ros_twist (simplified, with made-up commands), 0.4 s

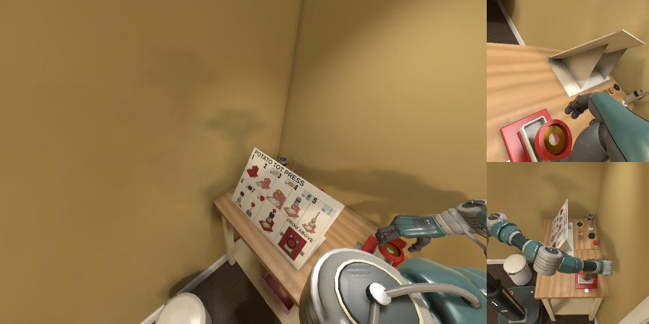R -48 -624 124, -1 2 -100, 88 48 1, 75, tips 15 2 125, 24 91 125, 7 92 125, -10 40 66, -21 39 60. Base. Camera 110 -65 711, 57 -52 -64, -68 -73 0

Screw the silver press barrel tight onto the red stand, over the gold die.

twist: {linear: {x: 0.037, y: 0.040, z: -0.001}, angular: {x: 0.00, y: 0.00, z: 0.06}}
gripper: {position: 0.075}
thumb: {thumb_x: 0.000, thumb_y: 0.000, thumb_z: 0.000}
index: {index_x: 0.000, index_y: 0.000, index_z: 0.000}
middle: {middle_x: 0.000, middle_y: 0.000, middle_z: 0.000}
ring: {ring_x: 0.000, ring_y: 0.000, ring_z: 0.000}
little: {little_x: 0.000, little_y: 0.000, little_z: 0.000}
cmd_vel: {linear: {x: 0.000, y: -0.039}, angular: {z: -0.055}}
